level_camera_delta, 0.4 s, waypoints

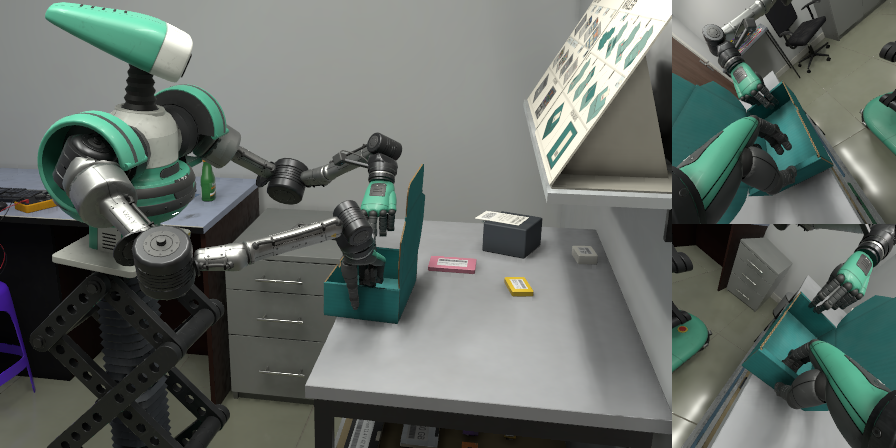R 36 595 1365, 1 100 0, 20 0 98, 6, tips 15 41 124, 23 61 124, 6 61 123, -10 43 55, -22 42 51. L 74 549 1576, 1 100 -1, 19 1 98, 24, tips 16 -28 124, 24 -67 125, 6 -68 125, -10 -40 64, -21 -39 58. Base. Camera 636, 0 30 95, 100 1 0

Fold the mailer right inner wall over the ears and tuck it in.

R500502499500500501494t501512496i500496499m500497499r500499501l501500501 L501533505500500500507t499504501i500497500m500498501r500500502l500500502 B500500500
